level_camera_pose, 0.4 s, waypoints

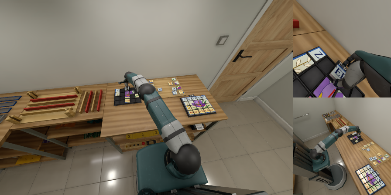R -207 755 739, -6 99 -14, -30 12 95, 25, tips 15 19 124, 15 74 125, 6 45 62. Base. Head -8 51. Camera 796, 0 78 63, 100 0 0
R448689435494599486470512595025t500500500i500500500m500500500 B500500500 E500500

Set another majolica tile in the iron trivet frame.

R448690435494599486470512595027t500498500i500502500
